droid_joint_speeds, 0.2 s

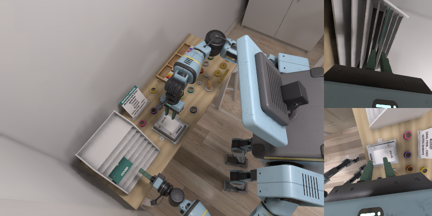R joints 126 24 -94 91 -82 74 2, 545 -41 214, 11 23 -97, 91 -42 0, 30. L joints 52 48 -42 98 125 8 18, 644 249 130, 90 -43 0, 0 2 100, 14. Torso joints 412. Base. Camera 417 404 1224, 16 -42 -89, -98 -18 -9

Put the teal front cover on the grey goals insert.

[0.00, 0.00, 0.00, 0.00, 0.00, 0.00, 0.00, 0.73, 0.02, -0.38, 0.70, -0.67, -0.33, -0.85, 0.05, 0.87, 0.000, 0.000, 0.000, 0.00]
